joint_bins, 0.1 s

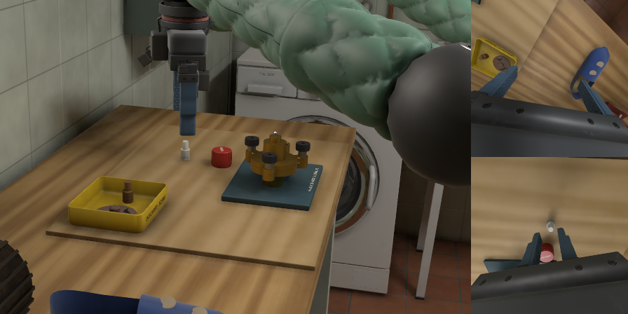R joints -44 114 39 104 104 -78 -146, 721 -531 82, 0 0 -100, -11 -99 0, 30. L joints 107 21 -87 92 -74 98 -108, 765 -56 247, 0 0 -100, 0 100 0, 110. Torso joints 563. Camera 854 987 553, -15 -93 -33, -99 14 4

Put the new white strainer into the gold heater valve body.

127 128 127 128 127 130 128 69 128 128 128 128 128 128 128 255 128
